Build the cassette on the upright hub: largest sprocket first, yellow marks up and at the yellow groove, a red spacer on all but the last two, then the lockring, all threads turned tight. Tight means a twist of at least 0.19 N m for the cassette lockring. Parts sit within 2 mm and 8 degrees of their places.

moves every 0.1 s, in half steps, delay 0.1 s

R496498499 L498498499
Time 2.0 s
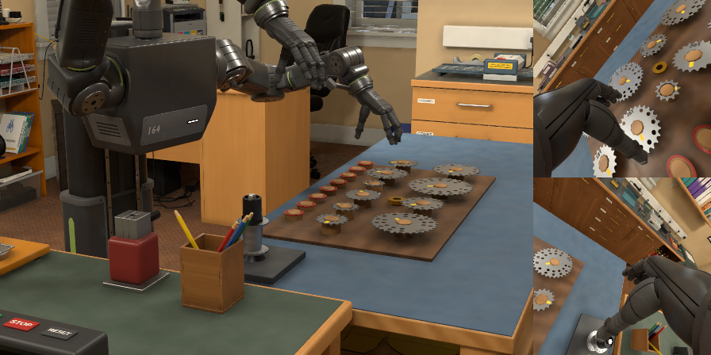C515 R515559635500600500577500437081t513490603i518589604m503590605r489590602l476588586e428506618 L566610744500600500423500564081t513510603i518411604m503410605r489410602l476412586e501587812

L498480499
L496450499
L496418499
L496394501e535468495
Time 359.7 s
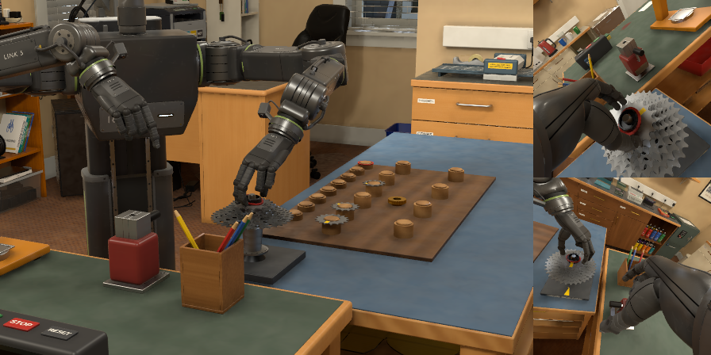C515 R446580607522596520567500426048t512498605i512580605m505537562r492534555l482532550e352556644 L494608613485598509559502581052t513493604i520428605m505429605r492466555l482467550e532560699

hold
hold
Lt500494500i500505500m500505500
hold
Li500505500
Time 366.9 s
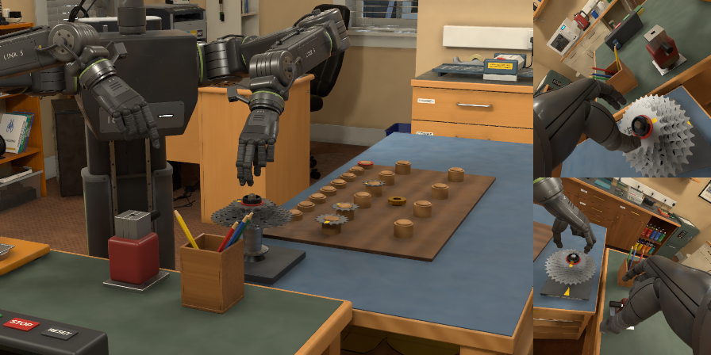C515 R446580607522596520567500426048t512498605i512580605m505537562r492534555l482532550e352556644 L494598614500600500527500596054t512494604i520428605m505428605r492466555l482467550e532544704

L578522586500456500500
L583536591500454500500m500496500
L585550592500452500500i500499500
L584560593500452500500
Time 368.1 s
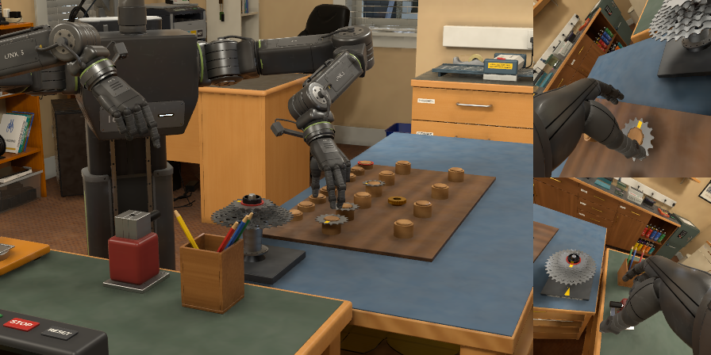C515 R446580608522596520567500426048t512498605i512580605m505537562r492534555l482532550e352556644 L530621652500600498459502591078t512506604i520415605m505415605r492466555l482467550e551557741

hold
L503506505500498500500
hold
hold
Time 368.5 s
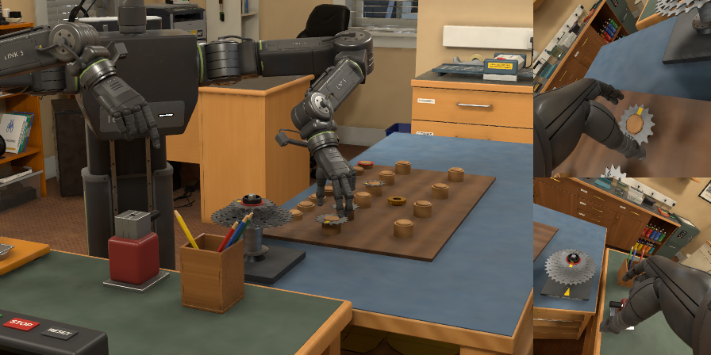C515 R446580607522596520567500426048t512498605i512580605m505537562r492534555l482532550e352556644 L533626654501600498455502589078t512506604i520415605m505415605r492466555l482467550e552559743

hold
hold
hold
L496498499
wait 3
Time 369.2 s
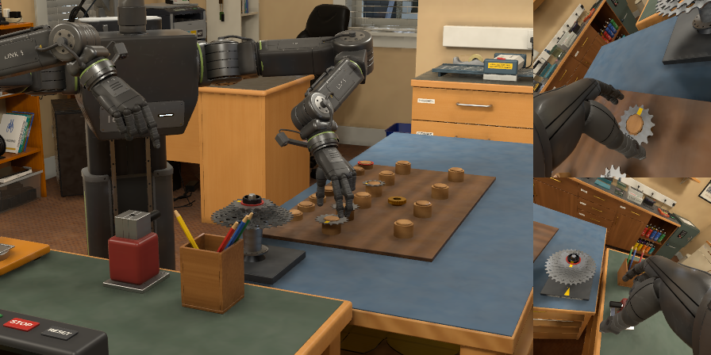C515 R446580607522596520567500426048t512498605i512580605m505537562r492534555l482532550e352556644 L533626654501600498455502589078t512506604i520415605m505415605r492466555l482467550e552559742

hold
L499512504
L500526506
L500532506
L499530504
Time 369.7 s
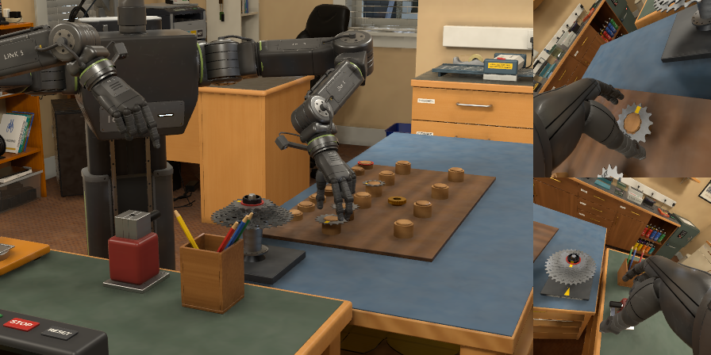C515 R446580608522596520567500426048t512498605i512580605m505537562r492534555l482532550e352556644 L533628655501600498455502589078t512506604i520415605m505415605r492466555l482467550e552560742

L499520502
hold
hold
hold
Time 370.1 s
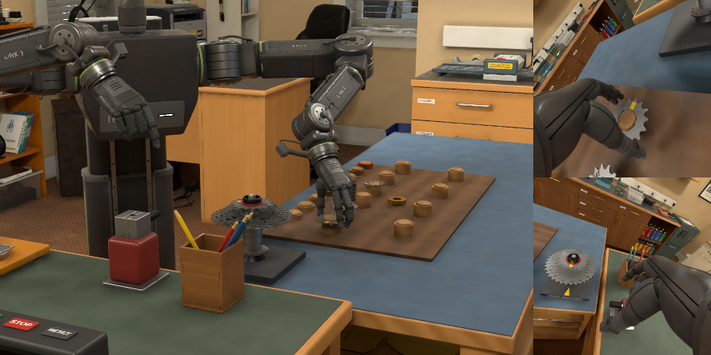C515 R446580607522596520567500426048t512498605i512580605m505537562r492534555l482532550e352556644 L533632655501600498455502589078t512506604i520415605m505415605r492466555l482467550e552561742

hold
Lt500493500i500506500m500506500
Lt500489500i500511500m500511500
Lt500496501i500501500m500502500
Lt500493500i500502500m500503500r500500498l500500498
hold
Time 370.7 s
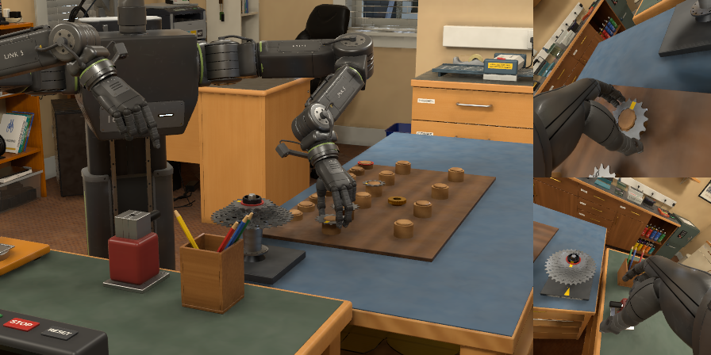C515 R446580607522596520567500426048t512498605i512580605m505537562r492534555l482532550e352556644 L533632655501600498455502589065t512500604i520422605m505422605r492466555l482467550e552561742

Lt501493500i500504500m500504500r500500497l501500498
Ll501500498
Lt500494500i500504500m500504500r500500498
Lr500500498l500500498
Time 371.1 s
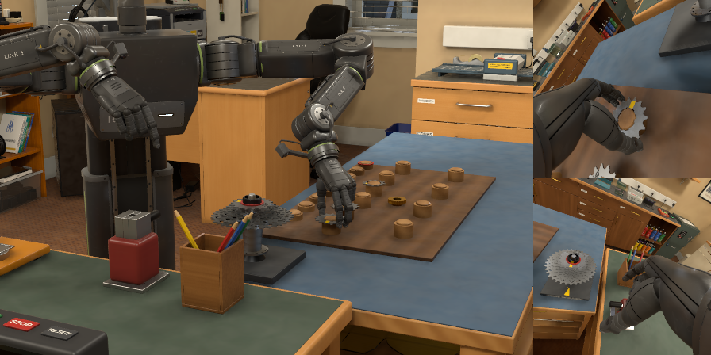C515 R446580607522596520567500426048t512498605i512580605m505537562r492534555l482532550e352556644 L533632655501600498455502589063t513498605i520422605m505422605r492466552l483467547e552561742

hold
hold
L498496501
L498494501r500499499l500499499
L498490501
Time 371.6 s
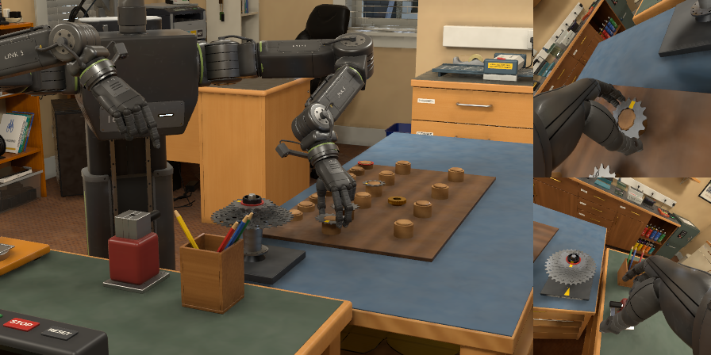C515 R446580607522596520567500426048t512498605i512580605m505537562r492534555l482532550e352556644 L533632655501600498455502589063t512498604i520422605m505422605r492466551l482467546e552561742

L498484501
L498474501500502500500
L495462496500506500500
L483454485500516500500
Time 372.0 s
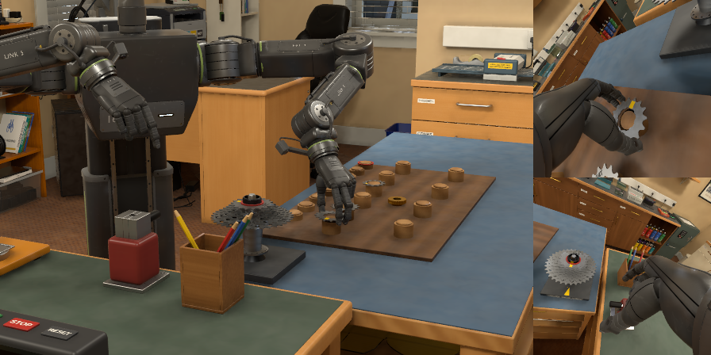C515 R446580607522596520567500426048t512498605i512580605m505537562r492534555l482532550e352556644 L533630655501600498455502589063t512498604i520422605m505422605r492466550l482466545e552561742

L470452473500530500500e496474484
L461452462500540500500
L456454457500546500500
L454456454500548500500
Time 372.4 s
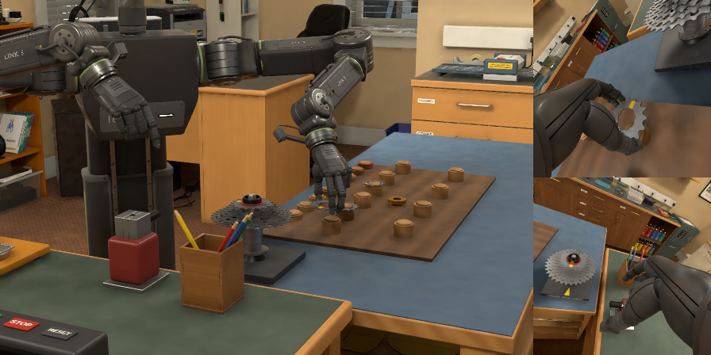C515 R446580608522596520567500426048t512498605i512580605m505537562r492534555l482532550e352556644 L529622650500600498470502595063t512498604i520422605m505422605r492465550l482466545e551556739

L454456454498548499500
L452456454500548500500
L452456454500548500500
L452456454500548500500e484470454
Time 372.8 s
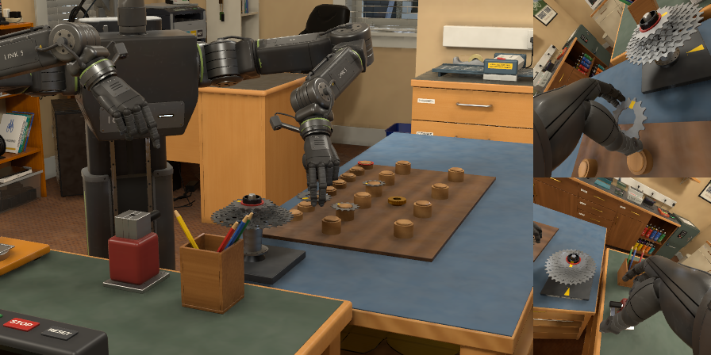C515 R446580608522596520567500426048t512498605i512580605m505537562r492534555l482532550e352556644 L522616643500600499496501600063t512498604i520422605m505422605r492465550l482466545e549553733

L452456454498550499500
L454456454498550499500
L454456454498550501500
L454456454499548502500
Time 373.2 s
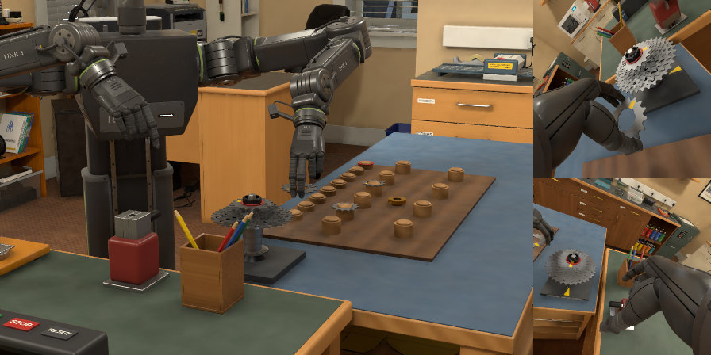C515 R446580607522596520567500426048t512498605i512580605m505537562r492534555l482532550e352556644 L514609635500600499523501597063t512498604i520422605m505422605r492465550l482466545e546549726

L452458454499548502500
L452462454500548500500
L452466454498550499500
L452470454498550499500
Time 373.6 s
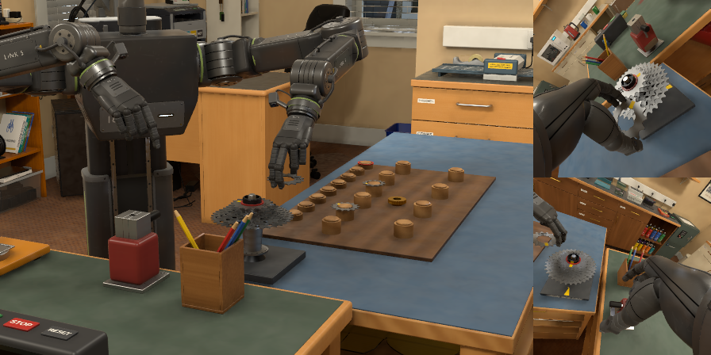C515 R446580607522596520567500426048t512498605i512580605m505537562r492534555l482532550e352556644 L508603629499600499544501590063t512498604i520422605m505422605r492465550l482466545e544550719

L452474454498550501500
L452480456499548502500e456516426
L454490456499548502500e452518427
L454504456500548500500
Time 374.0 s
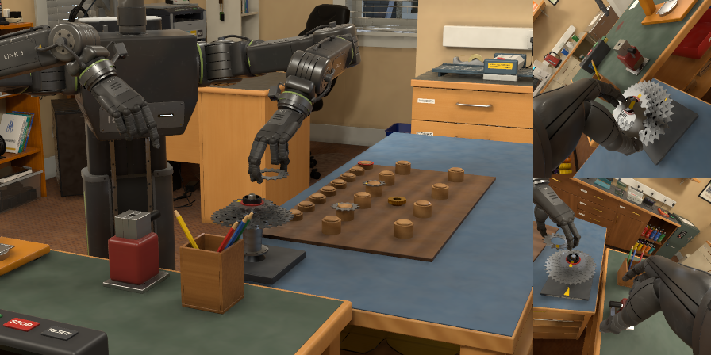C515 R446580607522596520567500426048t512498605i512580605m505537562r492534555l482532550e352556644 L501599621499600499567501574063t512498604i520422605m505422605r492465550l482466545e538552709

L457518459498544499500
L467530470498532499500
L479538484498520501500
L491532495
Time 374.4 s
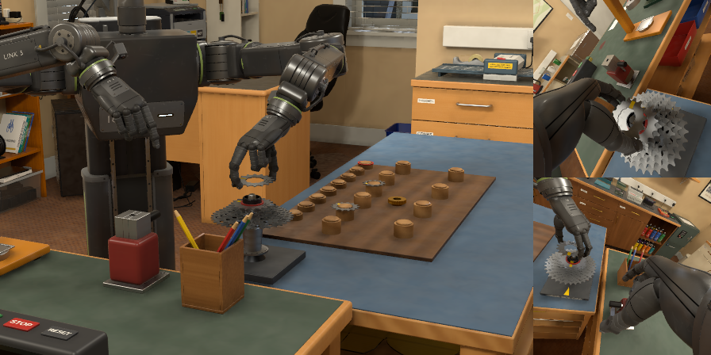C515 R446580607522596520567500426048t512498605i512580605m505537562r492534555l482532550e352556644 L494601614499600500583501556063t512498604i520422605m505422605r492465550l482466545e530556698

hold
hold
hold
hold
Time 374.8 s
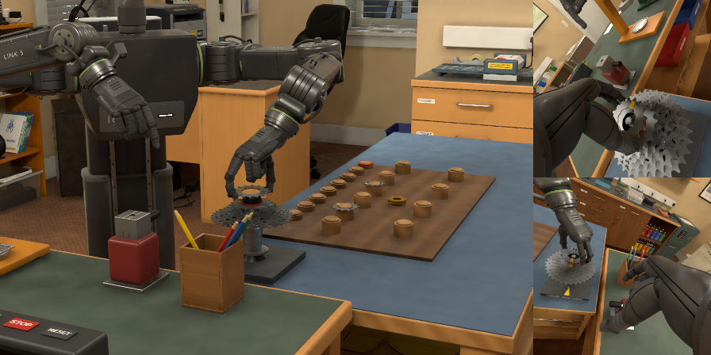C515 R446580607522596520567500426048t512498605i512580605m505537562r492534555l482532550e352556644 L493605613498600499585502552063t512498604i520422605m505422605r492465550l482466545e529559696

hold
hold
hold
L501498504
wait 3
L499502504499500498500
L499504504495502496500
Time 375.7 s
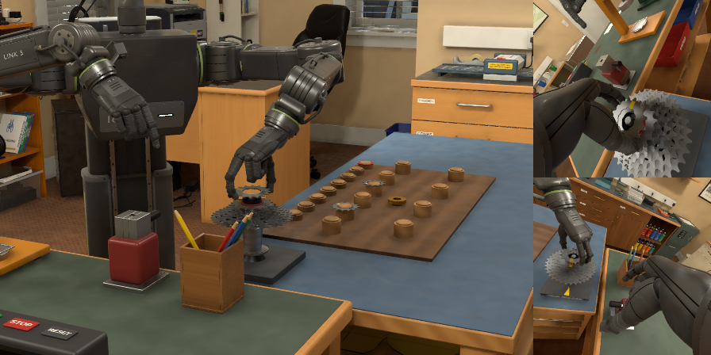C515 R446580607522596520567500426048t512498605i512580605m505537562r492534555l482532550e352556644 L493605613498600499585502553063t512498604i520422605m505422605r492465550l482466545e530559697

hold
hold
hold
hold
L502500501499500502500
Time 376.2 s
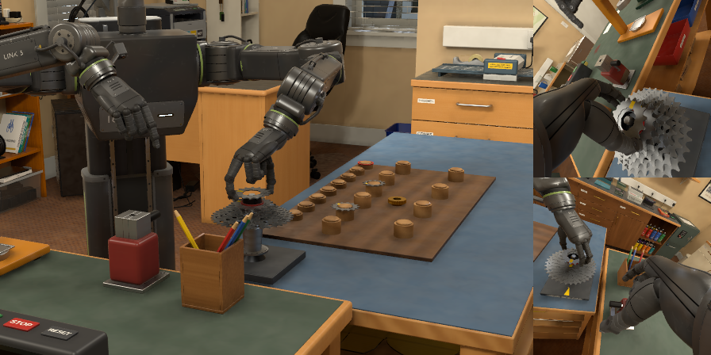C515 R446580607522596520567500426048t512498605i512580605m505537562r492534555l482532550e352556644 L493606613500600497586502552063t512498604i520422605m505422605r492465550l482466545e530559697

hold
L502502501
L501504502
L499506502
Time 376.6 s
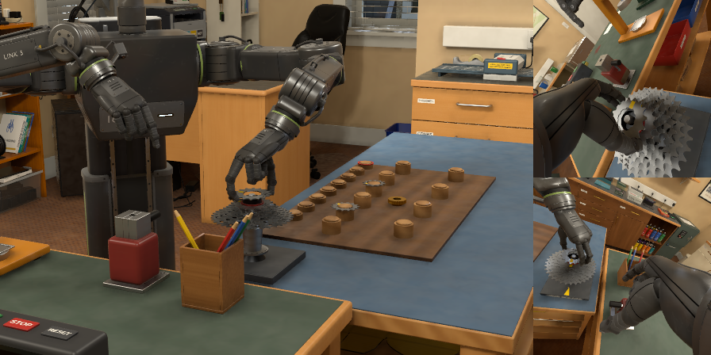C515 R446580607522596520567500426048t512498605i512580605m505537562r492534555l482532550e352556644 L494606613499600497586503552063t512498604i520422605m505422605r492465550l482466545e530559697

L499508502
L499508502
L499508504
L499506504
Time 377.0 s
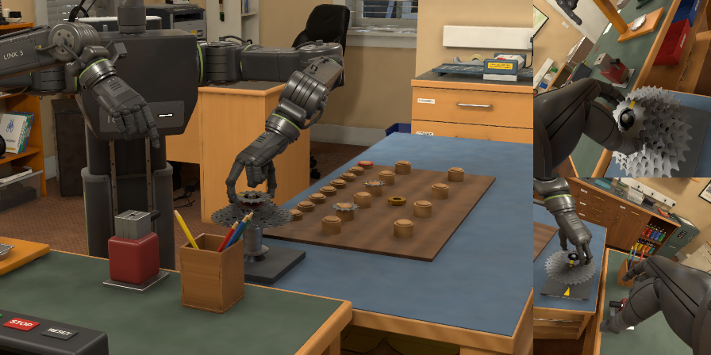C515 R446580607522596520567500426048t512498605i512580605m505537562r492534555l482532550e352556644 L494608613499600497586503552063t512498604i520422605m505422605r492465550l482466545e530560697

hold
hold
hold
Lt500496501i499502501m500503500
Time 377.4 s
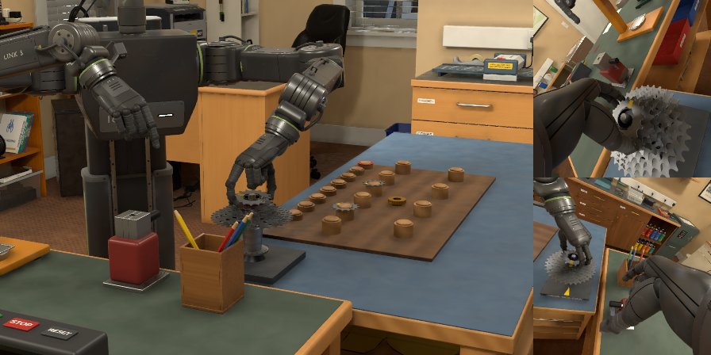C515 R446580607522596520567500426048t512498605i512580605m505537562r492534555l482532550e352556644 L494609613499600497586503552062t512497604i520422605m505422605r492465550l482466545e530561697

L499494502500498500500t500499500i500501500m500501500
L499482502t500501500i500499500m500499500
L499466502t500501500m500498500
L499448504t500502500i500498500m500498500e496472501
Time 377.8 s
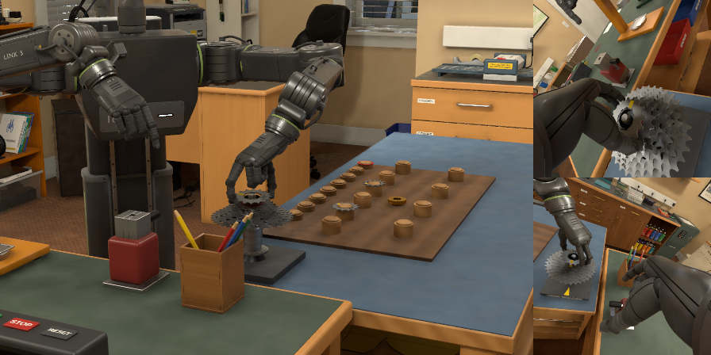C515 R446580607522596520567500426048t512498605i512580605m505537562r492534555l482532550e352556644 L494607613499600497585503552064t512498604i520421605m505421605r492465550l482466545e530560697

L499438504t500502500i500497500m500497500
L499450504t500506500i500494500m500494500r500500501l500500501
L499468502t500507500r500500503
Lm500497500
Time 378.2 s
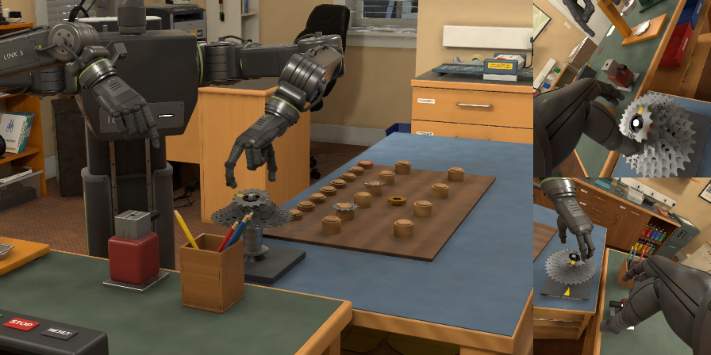C515 R446580608522596520567500426048t512498605i512580605m505537562r492534555l482532550e352556644 L494599613499600497585503553074t512503604i520416605m505417605r492466550l482466545e530556697

L499494502r499500503l500500501
Ll500500501
Lr500500502l500500501
L499498504500498500500t500497500i500503500m500503500r500501502l500501503
L499500504500488500500t500491500i500509500m500508500
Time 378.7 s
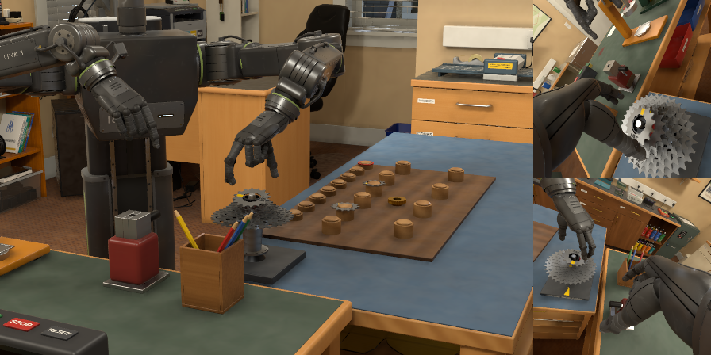C515 R446580607522596520567500426048t512498605i512580605m505537562r492534555l482532550e352556644 L494598613499600497585503553078t512506604i520416605m505415605r492466555l482467548e530555697

L499500502500474500500t500488500i500512500m500512500
L499502502500464500500t500489500i500511500m500512500
L498502501500460500500t500489500i500511500m500512500
L498500501502458501500t500496500i500502500m500502500
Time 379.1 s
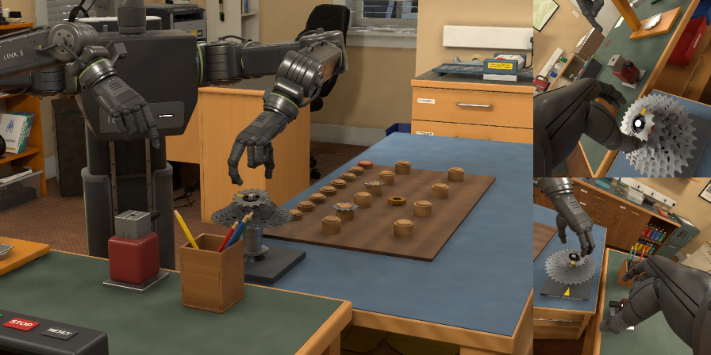C515 R446580607522596520567500426048t512498605i512580605m505537562r492534555l482532550e352556644 L494599613499600497577502564054t512494605i520428605m505428605r491467556l482467549e531554699

L498502501502458501500i500501500m500501500e502472509
L498502501502456501500i500501500m500501500
L498502501502456501500t500494500i499505500m500505500r500499499
L498502501502456501500t500499500i500502500m500502500r500499500
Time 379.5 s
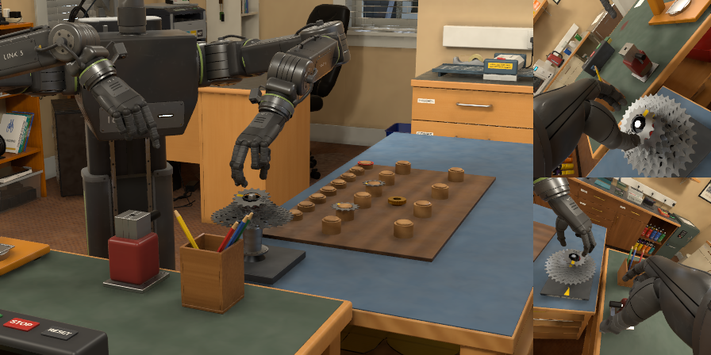C515 R446580607522596520567500426048t512498605i512580605m505537562r492534555l482532550e352556644 L493599613500600498558501582045t512490605i520432605m505432605r491466555l482467549e532549702

L498502501500458500500t500497500i500502500m500502500
L498504501500458500500
L498506501502458501500e482462497
L499512502502462501500
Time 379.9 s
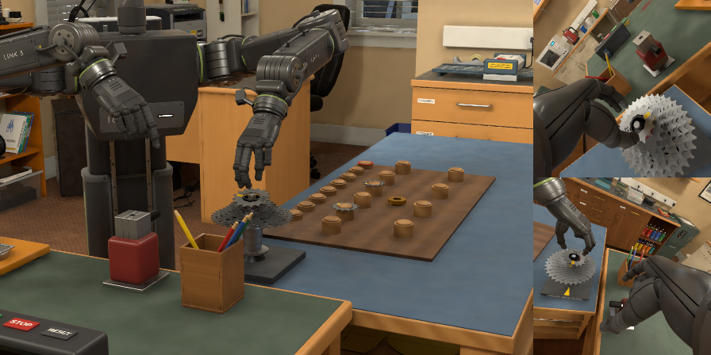C515 R446580607522596520567500426048t512498605i512580605m505537562r492534555l482532550e352556644 L493600613500600499540501592041t512488605i520434605m505434605r491466555l482467550e531545703

L499514502502468501500
L499512502
L499508502500488500500
hold
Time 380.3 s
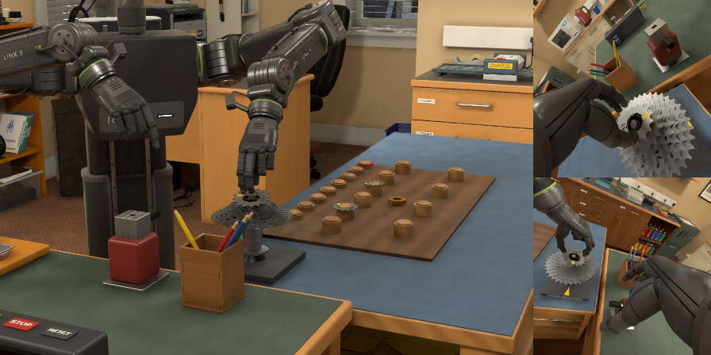C515 R446580607522596520567500426048t512498605i512580605m505537562r492534555l482532550e352556644 L493602612500600500524500597041t513488605i520434605m505434605r491466555l482467550e529540702

hold
hold
hold
L499504502
L498510499501502498500
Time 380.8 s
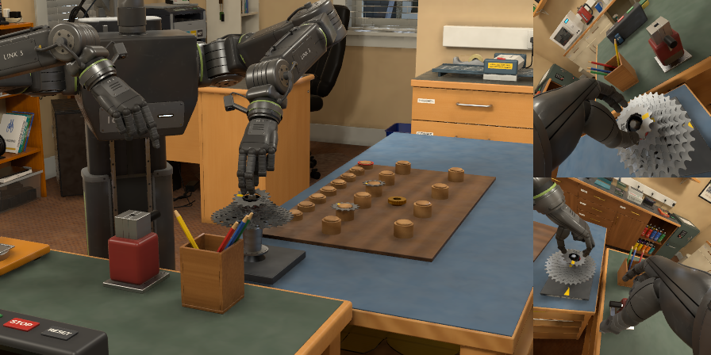C515 R446580607522596520567500426048t512498605i512580605m505537562r492534555l482532550e352556644 L493603612500600500523500597041t513488605i520434605m505434605r491466555l482467550e529540702

L498512499
L499512502
L499510502
L499510504
